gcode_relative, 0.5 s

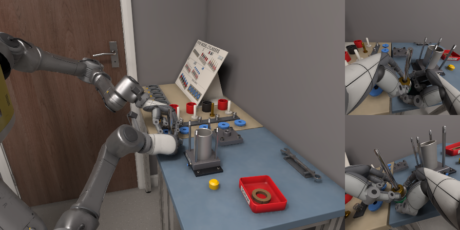R 618 51 15, 31 75 -58, 92 -38 0, 26, tips 14 20 134, 17 78 135, 7 48 68, -11 47 60. L 619 60 49, 9 -61 -79, -99 -15 0, 16, tips 15 -28 134, 16 -72 135, 7 -49 68, -11 -47 60. Base. Camera 444 -741 500, 21 89 -42, 97 -24 -2

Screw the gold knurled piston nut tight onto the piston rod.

T1 G91 G1 X0.0 Y0.0 Z0.0 A0.0 B0.0 C0.0 S11.3
T2 G91 G1 X0.8 Y-0.2 Z-0.2 A-0.4 B0.1 C-11.3 S0.4
T2 M100 (thumb) 0.0 -0.1 0.9
